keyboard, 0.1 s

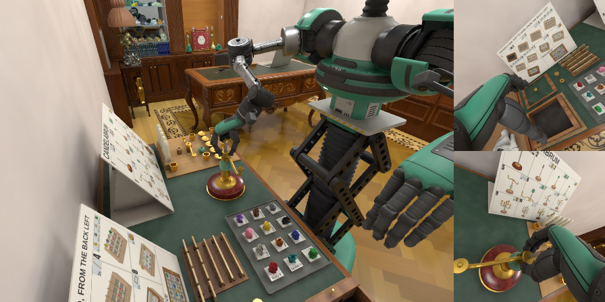R -4 417 655, 1 100 1, -98 1 18, 21, tips 14 28 124, 24 63 125, 6 65 125, -11 43 56, -22 42 51. L 263 264 242, 0 100 -1, 91 0 40, 96, tips 15 12 123, 21 -106 124, 4 -106 125, -13 -107 122, -28 -104 102. Base. Camera 579, 0 53 85, 100 0 0

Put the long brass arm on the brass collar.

R> x15 thumb 0 -5 3 index 0 3 1 middle 1 4 2
